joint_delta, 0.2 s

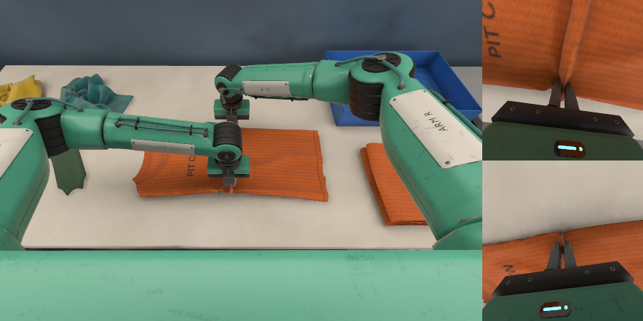R joints 81 3 -110 61 -88 68 -121, 665 28 31, 0 0 -100, -1 -100 0, 8. L joints 70 24 -100 109 66 -79 89, 451 32 32, 0 0 -100, 0 -100 0, 8. Torso joints 691. Base. Head 0 57. Camera 127 0 668, 54 0 -84, 0 -100 0

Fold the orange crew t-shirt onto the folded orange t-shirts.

R516486509499510518507499 L521526507532518490498499
